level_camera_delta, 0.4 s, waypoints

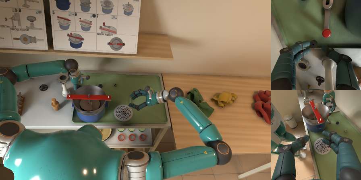R 90 822 550, -81 56 16, 20 1 98, 35, tips 0 -27 145, 12 25 147, -12 26 146. L -237 979 746, 3 98 21, -9 21 -97, 31, tips 0 24 145, 12 -23 146, -12 -23 146. Base. Camera 1033, 10 79 60, 99 -13 0

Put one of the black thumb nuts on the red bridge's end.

R500500500500500500499t500501500i500500500m500500500 L498510516486506505499t500500500i500500500m500500500 B500500500
